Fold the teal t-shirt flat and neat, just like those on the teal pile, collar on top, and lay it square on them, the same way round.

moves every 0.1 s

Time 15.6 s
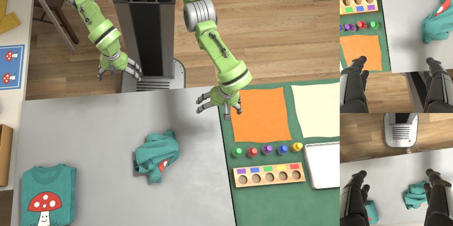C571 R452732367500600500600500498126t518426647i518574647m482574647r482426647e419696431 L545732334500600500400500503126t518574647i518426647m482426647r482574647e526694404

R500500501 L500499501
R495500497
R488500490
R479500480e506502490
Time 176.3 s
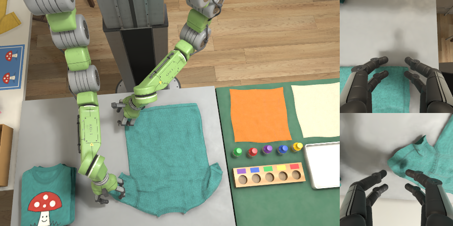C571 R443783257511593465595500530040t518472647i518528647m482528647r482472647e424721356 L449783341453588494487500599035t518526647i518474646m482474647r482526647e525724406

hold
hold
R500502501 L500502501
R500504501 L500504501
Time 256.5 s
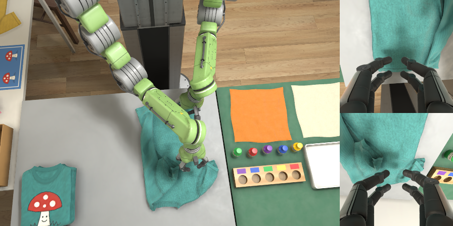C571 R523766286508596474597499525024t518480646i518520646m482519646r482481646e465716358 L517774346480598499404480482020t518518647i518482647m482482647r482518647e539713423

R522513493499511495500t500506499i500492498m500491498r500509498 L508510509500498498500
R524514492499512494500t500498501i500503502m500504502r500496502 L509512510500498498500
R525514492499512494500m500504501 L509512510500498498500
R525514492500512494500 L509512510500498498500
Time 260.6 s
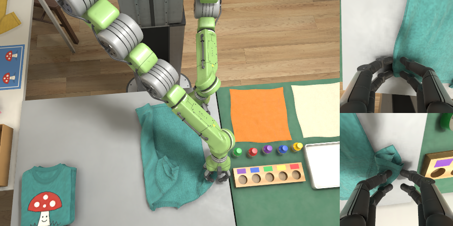C571 R549788277506592461600493500014t518485647i518515647m482516647r482485647e491694344 L528791355487599498407487465012t518514647i518486645m482485646r482515647e535714431

R498500501t500505500i500494500m500495500r500506500 L497504502500501501500t500494500i500503501m500504500r500495500
Rt500505500i500494500m500495500r500506500 Lt500494500m500504501r500495500
R499499500500499500500t500505500i500494500m500495500r500506500 L498504503t500494500i500502502m500504501r500495500
Rt500505500i500494500m500495500r500506500 Lt500494500i500503501m500504500r500495500
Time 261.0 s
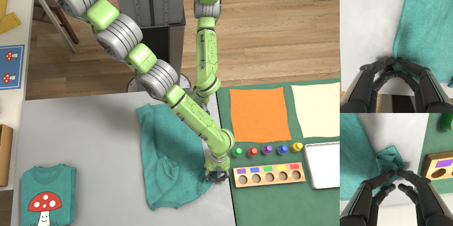C571 R548788277506592461600493500002t518491647i518509647m482511647r482491647e491695344 L527791354486599498407486466002t518508647i518490646m482490647r482510647e535714431

R499499501t500505500i500494500m500495500r500506500 Lt500494500i500503501m500505500r500495500
Rt500506500i500493499m500495500r500506500 Lt500499499i500504501m500506500r500494500
Rt500507499i500492498m500494499r500506499 L499505503i500505500r500493499
Rt500503499i500495498m500493499 Li500501500m500508499r500497499
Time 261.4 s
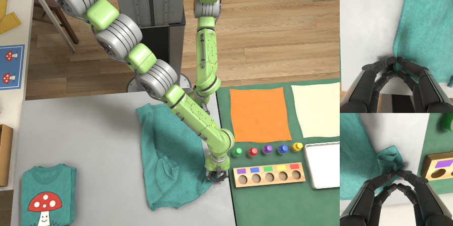C571 R548788277506592461600493500000t518492648i518508649m482508648r482495648e491696344 L527791354486599497407486466000t518507648i518491647m482492648r482509648e535713431

Rt500505498i500494497m500494499r500504498 Lt500484493i500516492m500519490r500480490
Rt500517492i500477488m500480490r500521489 Lt500473485i500531480m500534477r500465477
Rt500528484i500462475m500465476r500536475 Lt500465477i500541468m500544464r500454464
Rt500535475i500452461m500456463r500545462
Rt500535476m500457465
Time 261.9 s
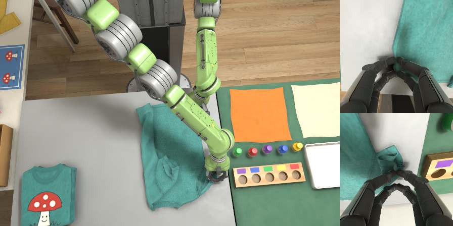C571 R548788277506592461600493500000t518493648i518508649m482505647r482496647e491696344 L527791354486599498407486466000t518506647i518491646m482493647r482509647e535714431

Ri500452462r500544464
Rm500458466 Lm500543465
R499499500 L499504503
R499494499 L498502503501501499500
R498488499501499500500 L498499503r500455465
R497480499501498500500 L498494503500502500500
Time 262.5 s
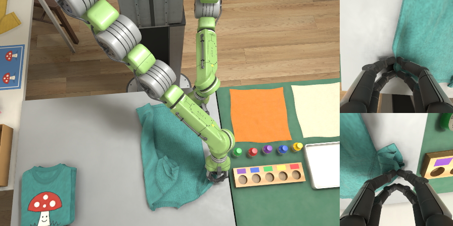C571 R548785276506592462600494501000t518494648i518508649m482505647r482496647e489698345 L527791355486599498407486466000t518506647i518491646m482493647r482509647e536713431

R495476500501498500500 L497489503500503500500
R494474500501497499500 L495487502500503499500
R492475499501497500500 L495488501500503499500
R491477498500497500500 L495489500500503500500
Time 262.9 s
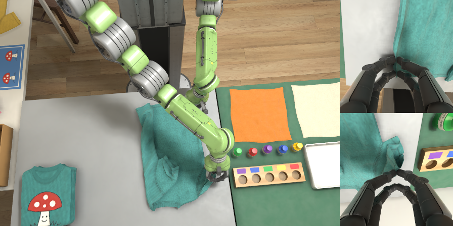C571 R546775276508593464600493505000t518494648i518508649m482505647r482496647e483704348 L525786355487599499405487470000t518506647i518491646m482493647r482509647e537712432

R490478497500497500500 L494489500500503500500e504502499
R487479497501497500500 L492489500500503500500e506504500
R484479497501497500500 L491490500500503500500e507504499
R481481498501498500500 L490491500500503500500
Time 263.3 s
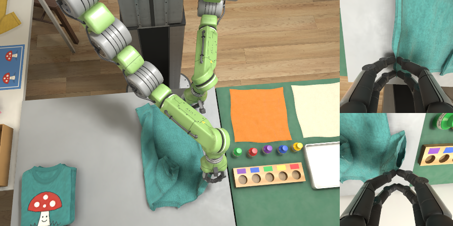C571 R542767274510593465599493509000t518494648i518508649m482505647r482496647e478707349 L523782355487599499404487474000t518506647i518491646m482493647r482509647e539713432

R479482498501498500500 L489491499499503500500
R479484497501497501500 L489492499500503500500
R479486496500497501500 L489493499500503500500
R478488496500497500500 L488494499499503500500
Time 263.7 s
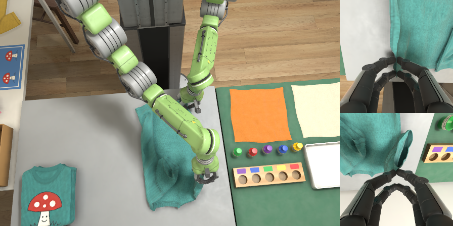C571 R533759273511593466599493514000t518494648i518508649m482505647r482496647e473709350 L518778354487599499403487479000t518506647i518491646m482493647r482509647e542713430

R477490497501497500500 L488494500499503500500
R480492498 L490495500500502500500
R485494498 L492497499500502500500
R492497499500499501500
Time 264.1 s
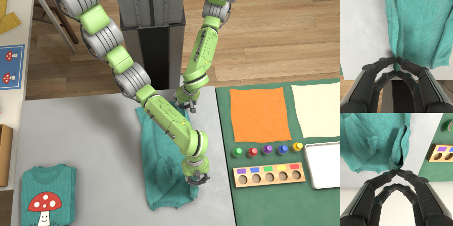C571 R525756272512594467598493516000t518494648i518508649m482505647r482496647e468711350 L515777354487599499403487482000t518506647i518491646m482493647r482509647e545713428

hold
R500499501500500500500
hold
hold
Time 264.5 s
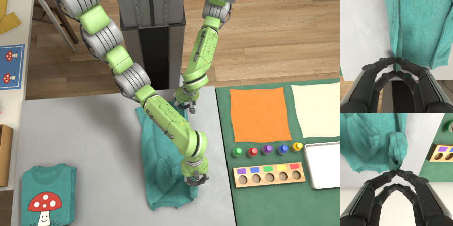C571 R524756271512594467598493517000t518494648i518508649m482505647r482496647e468711350 L514776354487599499402487483000t518506647i518491646m482493647r482509647e545713428

hold
hold
hold
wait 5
R493499500500499500500 L497498501
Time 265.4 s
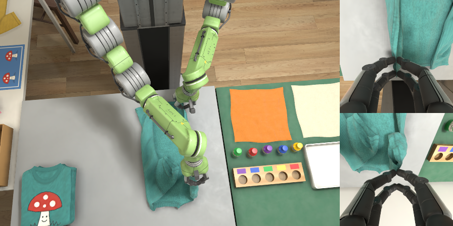C571 R524756271512594467598493517000t518494648i518508649m482505647r482496647e468711350 L514776354487599499402487483000t518506647i518491646m482493647r482509647e545713428

R488498499 L494497500500501500500
R481497498500498500500 L491496499499502500500
R477497498500497500500 L489496499499503500500
R475498497500497500500 L488496499499503500500
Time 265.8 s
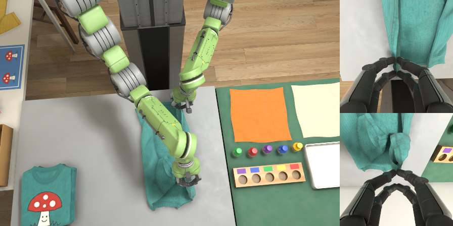C571 R518755270513594468598493520000t518494648i518508649m482505647r482496647e464712351 L511775353486599499402486485000t518506647i518492646m482493647r482509647e546713426

R475499497500498501500 L488497499499502500500
R475501497500498501500 L488499499499502500500
R476501497500497501500 L488500499500503500500
R476505498500497501500 L488501499500503500500
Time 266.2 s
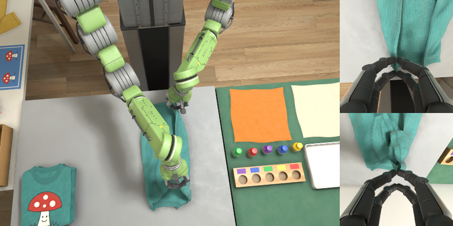C571 R506756269513594468597494524000t519494648i518508649m482505647r482496647e459714352 L506775352487599498402486489000t518506647i518492646m482493647r482509647e548714423

R476507497500497501500 L488502499500503500500
R476510497499498501500 L489503500499503500500
R478510497499498501500 L490504500
R479512498500497501500 L490504499500502501500
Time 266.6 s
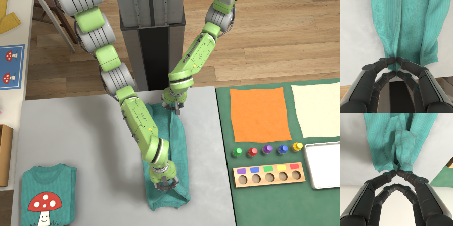C571 R496760267513594468596496528000t519494648i518508649m482505647r482496647e454717354 L501776352487599498401486493000t518506647i518492646m482493647r482509647e549715420

R480513497500497501500 L491504499500503501500
R482516497499497501500 L492505500
R483517498499497501500 L493505500499502500500
R484518499499498501500 L494505500499502500500
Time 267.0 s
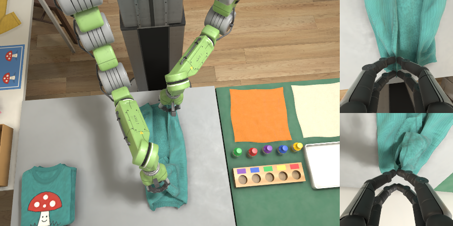C571 R489767266513594468595497532000t519494648i518508649m482505647r482496647e451719356 L498779351486599498401486496000t518506647i518492646m482493647r482509647e548716417

R486519499499498501500 L494505501499502500500
R489520498499497501500 L494505501500502500500
R491521498500497501500 L495504500500502500500
R493518499500498501500 L496503500
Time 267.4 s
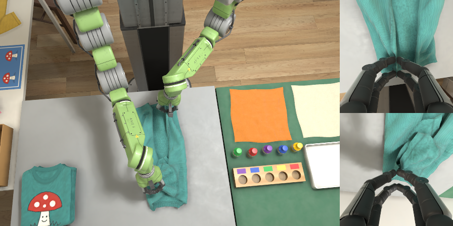C571 R484776265513594469593499536000t519494648i518508649m482505647r482496647e449720357 L496781351486599498401486499000t518506647i518492646m482493647r482509647e548717416

R495513500499498501500 L498503500500501500500
R498506501499499500500 L499502501
hold
hold
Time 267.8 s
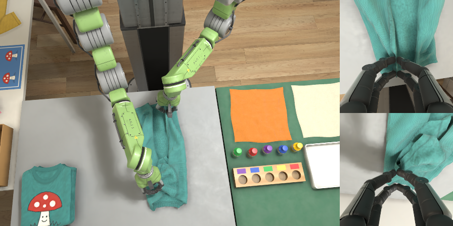C571 R484779265513594468593499537000t519494648i518508649m482505647r482496647e448721357 L496781351486599499401486500000t518506647i518492646m482493647r482509647e548717415

hold
R499503500 L498503500500501498500
R498506500500499500500 L497507500500501496500
R498507500500498500500 L497509500500501496500
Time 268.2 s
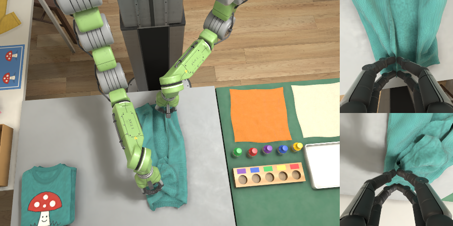C571 R483781265514594469593499538000t519494648i518508649m482505647r482496647e448721357 L495783351490599499401490500000t518506647i518491646m482493647r482509647e548718414

R498507500 L497509500500501496500
R498507500500499500500 L496508500500501496500
R499507500500499500500 L497508500500501496500
hold
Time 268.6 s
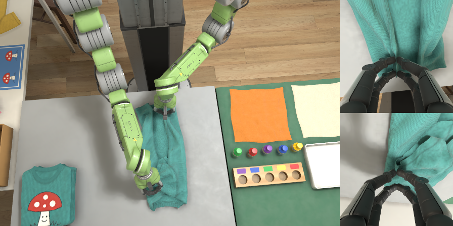C571 R483783264514594469592499539000t519494648i518508649m482505647r482496647e448721356 L494787351495600499400495502000t518506647i518491646m482493647r482509647e546719410

hold
L500500501
hold
hold
hold
R499500501
hold
hold
R500499501
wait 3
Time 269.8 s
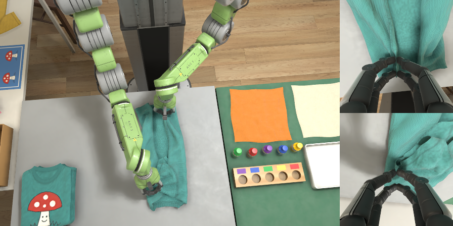C571 R483784264514594469592499539000t519494648i518508649m482505647r482496647e448721357 L494787350495600499400495502000t518506647i518491646m482493647r482509647e546719410

R499500501t500531479i500456466m500462470r500540468 L498500501t500470480i500538473m500540470r500458470
R497500501500499499500t500516489i500474483m500479486r500522485 L497501501500499500500t500485490i500522487m500523485r500476485
R496500501t500497497i500499495m500502497r500497497 L496501500t500503498i500501498m500499497r500499497
R497500501t500490499i500509498m500511500r500487499 L496501500t500510499i500492500m500491499r500508499
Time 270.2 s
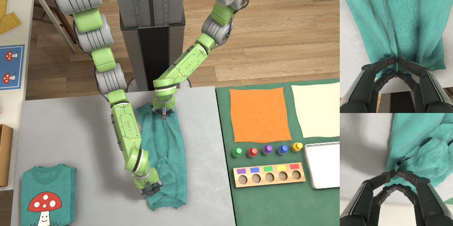C571 R482784264515594469592499540000t519492646i518508646m482507645r482494646e448721357 L493788350495600499400495501001t518509646i518492645m482492646r482509646e546719409

Rt500489500i500510499 Lt500511500i500490501m500489500r500510500
Rt500492501i500510501
Rt500498501i500504501r500496501 Lt500502501i500496501m500496501r500504501
Rt500501500i500500501 Li500499500r500500501
Lm500501500r500499500
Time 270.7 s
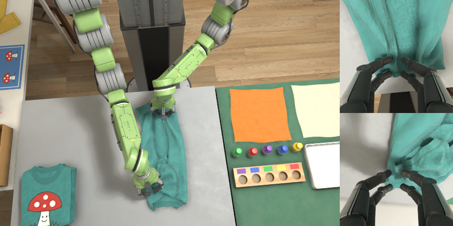C571 R482784264515594469592498540018t519483647i518517647m482516647r482483647e448721357 L492788350495600499400495501018t518517647i518483646m482482647r482517647e546719409

Lt500499500i500501500m500501500
hold
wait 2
R493499500 L493500501500500502500
R486498499 L486499500500500503500
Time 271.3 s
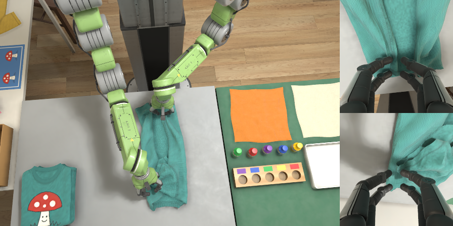C571 R480784264515594469592499540017t519484646i518516647m482516647r482483647e447721357 L491788350493600499400493501017t518517647i518484646m482483647r482516646e546719409

R483496498500501500500 L485497498500500504500
R484492497 L488494496499500504500
R488484497500500501500 L492487492
R493476497501499501500 L496480489
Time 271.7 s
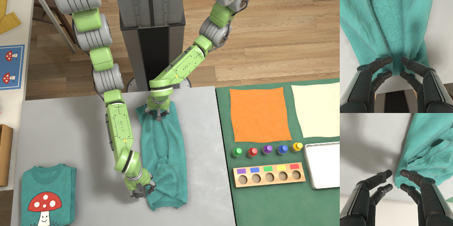C571 R474779263515594469592499540017t519484646i518516647m482516647r482483647e445721357 L486784347489599498401489501017t518517647i518484647m482483647r482516646e544719407

R497475497501498502500 L501479487
R498478496501497503500 L503481486
R499480496501496504500 L505482486
R500481496501496504500 L507483485
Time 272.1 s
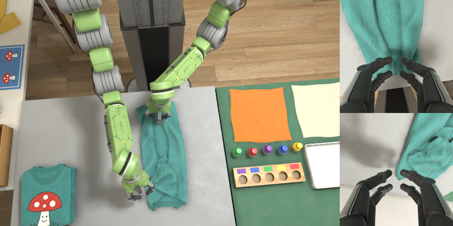C571 R473770261512595471590502544017t519484646i518516647m482516647r482483647e446719354 L487776341489599498401489501017t518517647i518484647m482483647r482516646e541718404

R500482497501496504500 L509483484e492501492
R499483496500496504500 L511483483
R499485496500496504500 L514484482
R500486497501496504500 L515485482
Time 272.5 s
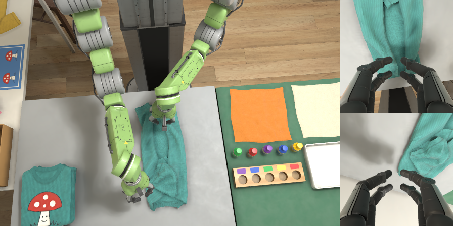C571 R473764259508596472587507549017t519484646i518516647m482516647r482483647e447716350 L493769333489599499401489501017t518517647i518484647m482483647r482516646e538718401

R500489498501497503500 L513488485
R500493498501498502500 L510492488
L506496494
R500498500500499501500
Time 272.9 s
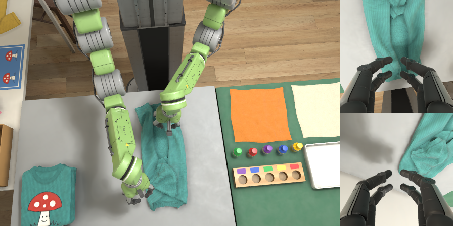C571 R473761258506596474585509552017t519484646i518516647m482516647r482483647e448715348 L496766329489599499401489501017t518517647i518484647m482483647r482516646e536717398

R500499501
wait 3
R500500501
hold
hold
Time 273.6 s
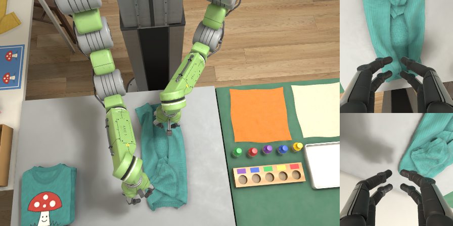C571 R473761258506596474585509552017t519484646i518516647m482516647r482483647e448715348 L496766329489599498401489501017t518517647i518484647m482483647r482516646e536717399

hold
R500499502 B501500500
B503499500
B506498500
B507498500
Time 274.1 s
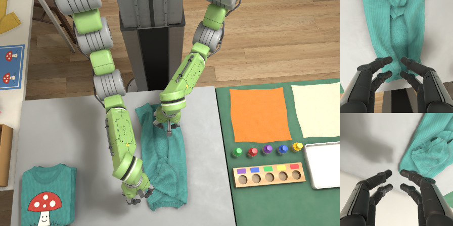C571 R473761258506596473585509552017t519484646i518516647m482516647r482483647e448715347 L496766328489599498401489501017t518517647i518484647m482483647r482516646e536717397

B506499500
R500500500
hold
hold
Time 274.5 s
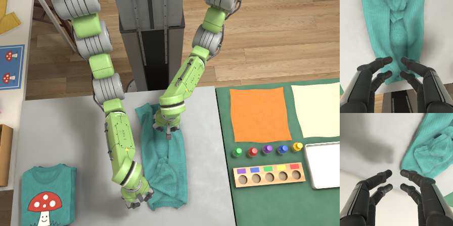C571 R472762255506596474585509552017t519484646i518516647m482516647r482483647e448715345 L496766326489599499401489501017t518517647i518484647m482483647r482516646e536717396

hold
hold
hold
hold
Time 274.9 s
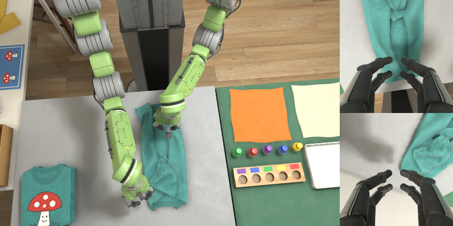C571 R473761256506596474585509552017t519484646i518516647m482516647r482483647e448715345 L496766326489599498401489501017t518517647i518484647m482483647r482516646e536717396

hold
hold
hold
hold
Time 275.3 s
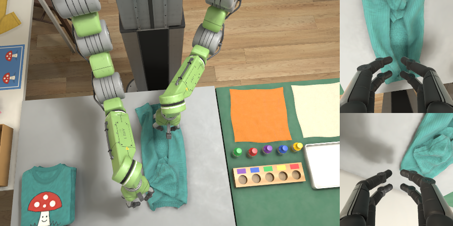C571 R473761255506596474585509552017t519484646i518516647m482516647r482483647e448715345 L496766326489599498401489501017t518517647i518484647m482483647r482516646e536717396

hold
hold
hold
hold
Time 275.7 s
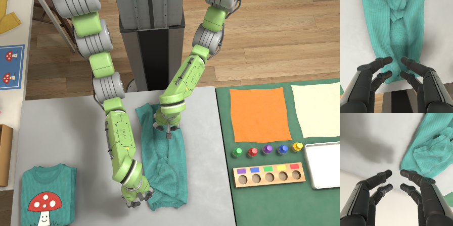C571 R473761255506596474585509552017t519484646i518516647m482516647r482483647e448715345 L496766326489599498401489501017t518517647i518484647m482483647r482516646e536717396

hold
hold
hold
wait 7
R500497500501498500500t500498500i500502500m500502500r500498500 L505496492499503500500t500502500i500498500m500498500r500502500
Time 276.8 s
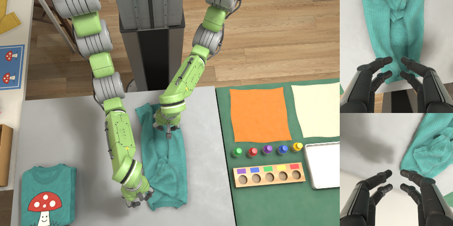C571 R473761255506596474585509552017t519484646i518516647m482516647r482483647e448715345 L496766326489599498401489501017t518517647i518484647m482483647r482516646e536717396

R500495498502496500500t500495500i500505500m500505500r500496500 L511493482498506501500t500505500i500495500m500496500r500505500
R500493495502493500500r500496500 L516489470498508502500m500496500
R501492493503491500500 L520487463497511502500
R502491493504491500500 L521486458496512501500
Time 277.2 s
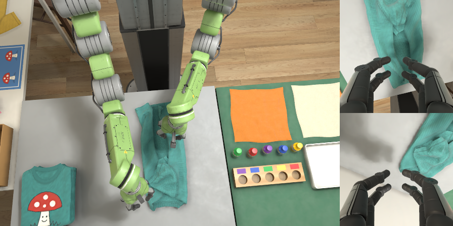C571 R473759254508597478579507560026t519479646i518521647m482521647r482479647e448712341 L502762315487599497402487513026t518521647i518479647m482479647r482521647e533716389

R502491493504491500500 L520486458496513501500
R503491495504490500500 L517486459496513502500
R504491495504490500500 L515487460496512502500
R504490495503491500500e502491490 L513487461495512501500e500497464
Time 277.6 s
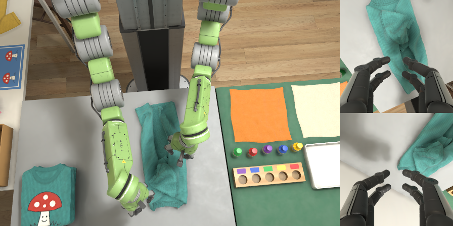C571 R474756251511598485570503571026t519479646i518521647m482521647r482479647e449707334 L510757296483598495406486532026t518521647i518479647m482479647r482521647e532714374

R504490495503491500500e503485485 L510487461495512501500
R504491495504490500500e503483484 L506488461496513502500
R505490494503490499500e503483484 L503488460497513502500
R506492495503490499500 L502489461497514501500
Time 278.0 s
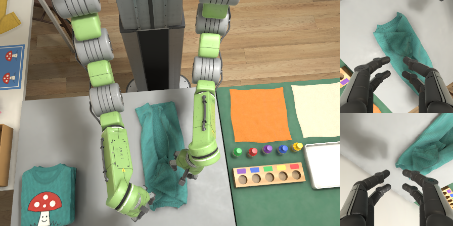C571 R476752248513599491559499580026t519479646i518521647m482521647r482479647e450701328 L513752279479598494415485550026t518521647i518479647m482479647r482521647e532710358

R507490495502490498500 L501489461496515501500
R508490496502490497500 L500490462497516501500
R508490497502490497500 L500490462497516501500
R510490496502490497500 L500490462497515501500
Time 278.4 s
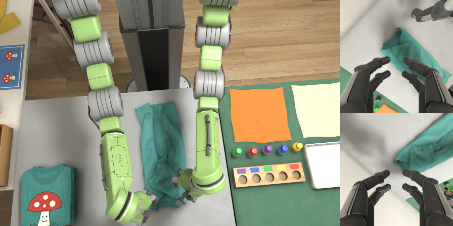C571 R480748246517598497546495588026t519479646i518521647m482521647r482479647e451695323 L513748262477597496429486569027t518521647i518479647m482479647r482521647e532702341

R510491496503490497500 L500491464497514501500
R509492497502492498500 L499493471497512501500
R507494499501494498500 L499495480497509501500
L500497491498505500500
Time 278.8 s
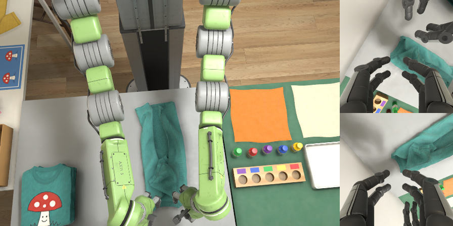C571 R483746244520598502536491593026t519479646i518521647m482521647r482479647e453689318 L513746249474597497442487580027t518521647i518479647m482479647r482521647e532692328

R501497502
hold
hold
hold
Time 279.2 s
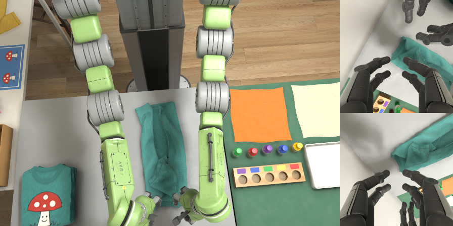C571 R484745244521598502535490593026t519479646i518521647m482521647r482479647e453689318 L513745248474597497444488582027t518521647i518479647m482479647r482521647e532691327

hold
R499501501 L500501501
R499506502e500505498 L499506501e501506498
R500513502e500513498 L499513502e501514498
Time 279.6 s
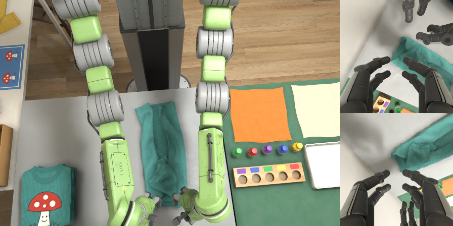C571 R484746244521598502535490593026t519479646i518521647m482521647r482479647e453690318 L513746248474597497444488582027t518521647i518479647m482479647r482521647e532692327

R500520502e501521497 L500520502e500522498
R500524501e501524497 L500524501e500524498
R499530501e500525498 L500529501e500525498
R500529501e500524498 L500528501e500524498
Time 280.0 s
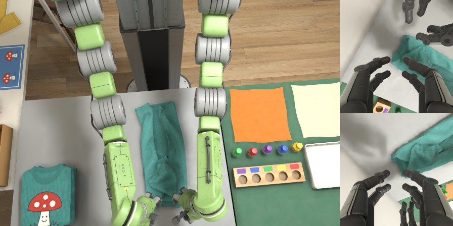C571 R484757244521598502535490593026t519479646i518521647m482521647r482479647e453700318 L512757248474597497444488582027t518521647i518479647m482479647r482521647e532703327

R500525502e501522498 L500525502e500523498
R500520502e501520498 L500520502e500520498
R499518502e500519498 L500519502e500519498
R499519502e500519497 L500519502e500519498
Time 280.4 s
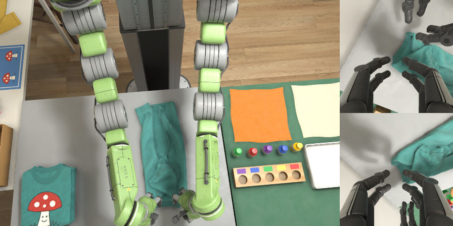C571 R484766244521598502535490593026t519479646i518521647m482521647r482479647e453710318 L513766248474597497444488582027t518521647i518479647m482479647r482521647e532713327

R500520501e501519497 L500519501e500519498
R500517501e501518497 L500517501e500518498
R500511501e501515498 L500512501e500515497
R500505502
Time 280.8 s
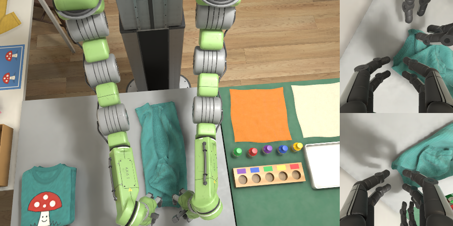C571 R484774244521598503535490593026t519479646i518521647m482521647r482479647e453719318 L513774248475597497444488582027t518521647i518479647m482479647r482521647e532721327

R500500502
hold
hold
hold
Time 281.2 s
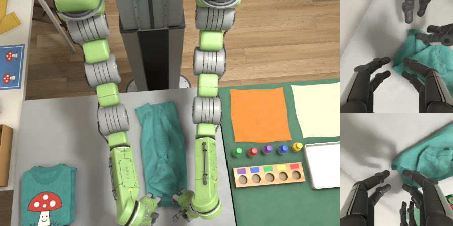C571 R484775244521598502535490593026t519479646i518521647m482521647r482479647e453719318 L513775248474597497444488582027t518521647i518479647m482479647r482521647e532722327

R500504501 L500503502500501501500
R502507501 L499507503
R503511502500501500500 L499512504499502502500
R503514502501502499500 L498514505498502503500
